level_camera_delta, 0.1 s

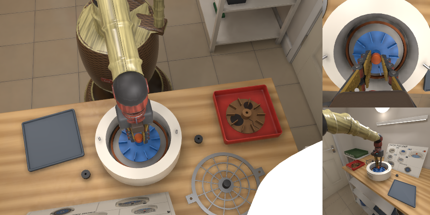R -73 933 397, 0 100 0, -97 0 -23, 24. Camera 1025, 0 88 47, 100 0 0

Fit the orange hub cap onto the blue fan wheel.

R500498500500500500515
